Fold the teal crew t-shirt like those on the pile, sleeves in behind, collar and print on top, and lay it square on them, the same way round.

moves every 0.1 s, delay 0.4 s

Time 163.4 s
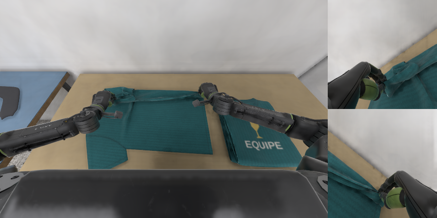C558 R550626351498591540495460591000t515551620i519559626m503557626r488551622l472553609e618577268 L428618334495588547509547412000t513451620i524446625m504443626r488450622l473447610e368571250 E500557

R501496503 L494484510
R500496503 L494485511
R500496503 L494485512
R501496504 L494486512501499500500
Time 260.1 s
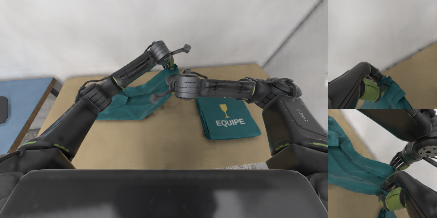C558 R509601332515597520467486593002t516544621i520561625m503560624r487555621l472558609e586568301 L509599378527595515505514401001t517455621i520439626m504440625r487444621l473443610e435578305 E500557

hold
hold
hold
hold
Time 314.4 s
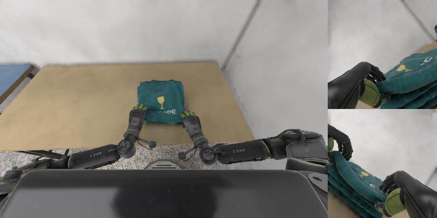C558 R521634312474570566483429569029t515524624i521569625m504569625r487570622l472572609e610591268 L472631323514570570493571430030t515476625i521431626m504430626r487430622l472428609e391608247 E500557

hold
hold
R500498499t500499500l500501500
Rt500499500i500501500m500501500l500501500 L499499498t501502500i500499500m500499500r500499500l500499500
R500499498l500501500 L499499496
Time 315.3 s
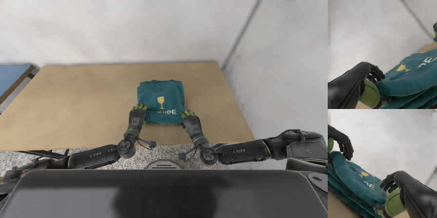C558 R521633312474570566483429569042t515518624i521575625m504576625r487576622l472578609e610591267 L472631323513570570493571430043t515482625i521424626m504424626r487423622l472421609e391608247 E500557

R500499495t500497500i500502500m500502500r500503500l500502500 L500499491t500502500i500498500m500498500r500498500l500498500
R500499495 L499499491t500502500l500498500
R501499495t500497500i500503500m500503500r500503500l500503500 L499499491t500503500i500497500m500497500r500497500l500497500
R501499494i500502500m500502500 L499499491
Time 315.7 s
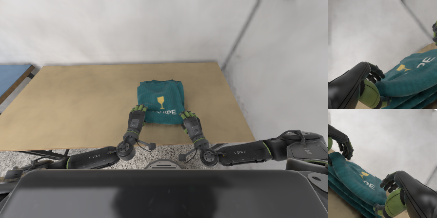C558 R521633311474570566483429569045t515517624i521577625m504577625r487577622l472580609e610591267 L472631321513570570493571430047t515484625i521422626m504422626r487421622l472419609e390607245 E500557

R500498494t500497500i500503500m500503500r500503500l500503500 L500499490t500503500i500497500m500497500r500497500l500497500e497498499
R500498494 L500499490e497497499
R501498495t500498500i500502500m500502500l500502500 L499499490t500502500i500498500r500498500e497498496
R501497495 L499498489e497499493
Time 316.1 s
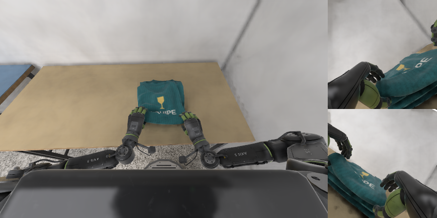C558 R521633309474570566483429569050t515514625i521580625m504579625r487580622l472582609e611592266 L471631317513570570493571430052t515487625i521420626m504419626r487419622l472417609e389607243 E500557

R501496494t500498500i500502500m500502500r500502500l501502500 L499497488t500501500i500499500m500499500r500499500l500499500
R501495494 L499496487
R501494494t500498500i500502500m500502500r500502500 L499496487t500501500i500499500m500498500r501499500
R501493495 L499495488
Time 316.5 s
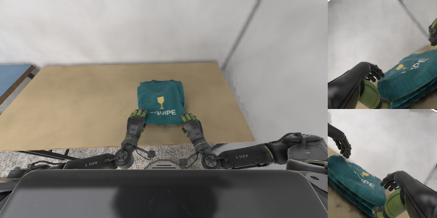C558 R521633306474570566484429569056t515511625i521582625m504582625r487583622l472585609e611592265 L471631313513570570493571430058t515490625i521417626m504417626r487416622l472414609e389607242 E500557

R501492496 L499494491r500499500
R500490498e501497503 L499493496499500500500
R499490501499501499500 L499492499
R499488503 L498489502498500501500
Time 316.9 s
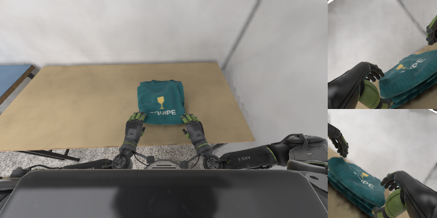C558 R522631304474570566483429569060t515509625i521584625m504584625r487585622l473587609e612592264 L471630308513570570493571430060t515491625i521416626m504416626r487415622l472413609e388606239 E500557

R499486505498502499500 L498486503
R500486507498502499500 L499486504499499500500
R499486509499501499500 L499486505498499500500
R499487510499501498500 L499487506498500501500
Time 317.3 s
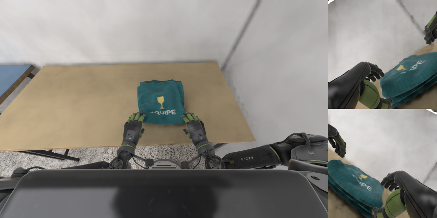C558 R522627304474571566483430569061t514509625i521585625m504585625r487585622l473587609e612590264 L470627306514571569493570429061t515491625i521416626m504415626r487415622l472413609e387605238 E500557

R499488510498502499500 L498488506498500501500
R499490510498502499500 L498490507498499501500
R499492510498501499500 L498492508498499501500e500497511
R498492511498501499500 L498493509498500500500
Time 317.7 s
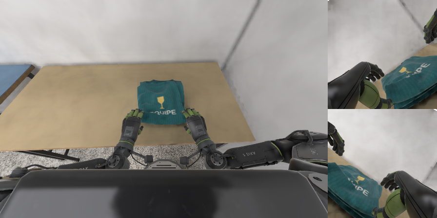C558 R522621307477573564484432571061t514509625i521585625m504585625r487585622l473587609e613589266 L470621307512573567493568427061t515491625i521415626m504415626r487415622l472413609e386605240 E500557

R498492512498502499500 L498493510498500500500
R498493513498502499500e496495512 L498494511498500500500
R498494513498501499500e497493512 L498493512498500501500
R498494514499501499500 L498494512498500501500
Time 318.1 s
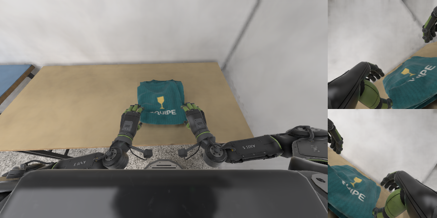C558 R522618311480575563484434574061t514509625i521585625m504585625r487585622l473587609e612587269 L469617311511575565493566425061t515491625i521415626m504415626r487415622l472413609e386604244 E500557

R498494514499501499500 L498494513498499500500
R498495513498501499500 L498495513
R499496513498501499500 L498496512499500501500
R498497512 L498497511498500501500
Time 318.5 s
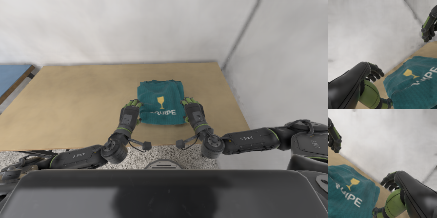C558 R521615317482578560485437576061t514509625i521585625m504585625r487585622l473587609e610585274 L468615315510578562492563423061t515491625i521415626m504415626r487415622l472413609e386603248 E500557

R498496511499501500500 L498497511
R498497510 L498497510499500500500
R499497509499501499500 L498498508499500500500
R500498505 L498498505
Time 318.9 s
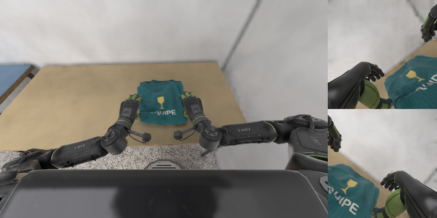C558 R520614323485580558485440578061t514509625i521585625m504585625r487585622l473587609e609583277 L467613321510579560492561421061t515491625i521415626m504415626r487415622l472413609e386602252 E500557

hold
R500499499
hold
L501499499
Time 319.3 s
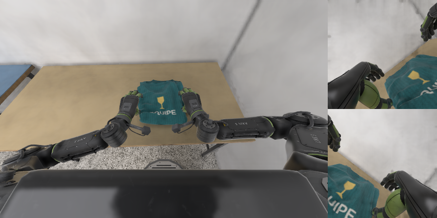C558 R519613328486581557485441579061t514509625i521585625m504585625r487585622l473587609e607582280 L466613326509581558492559420061t515491625i521415626m504415626r487415622l472413609e386601255 E500557

hold
hold
R499500499
hold
hold
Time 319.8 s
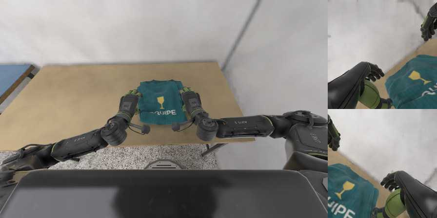C558 R519613329486581557485441580061t514509625i521585625m504585625r487585622l473587609e607582280 L466613326509581558492559420061t515491625i521415626m504415626r487415622l472413609e386600255 E500557

hold
R499498503499500500500e499495505 L499499503499500500500
R498498508497500500500 L498499507497500500500
R498499511496500500500 L498499510496499500500
R498499512496500500500 L498499511496499500500
